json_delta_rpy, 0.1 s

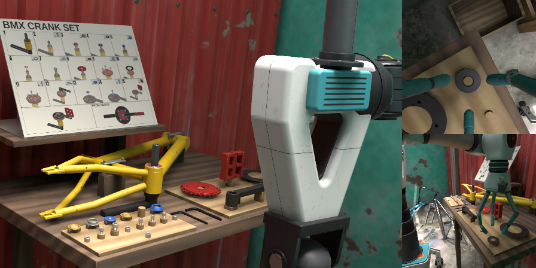R 487 -510 73, 0 0 -100, -65 76 1, 57, tips 0 -35 199, 30 17 199, -30 17 199. Base. Camera -675 800 531, 76 -61 -22, -60 -79 11

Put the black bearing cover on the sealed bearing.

{}
